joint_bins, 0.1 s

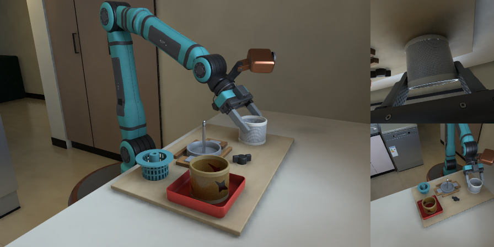R joints 21 -12 125 1 18 -1, 632 -216 61, 71 -27 -65, 35 94 0, 76. Camera 775 -963 321, -41 85 -32, 90 43 -2

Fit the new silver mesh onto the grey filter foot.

130 126 125 128 133 128 171
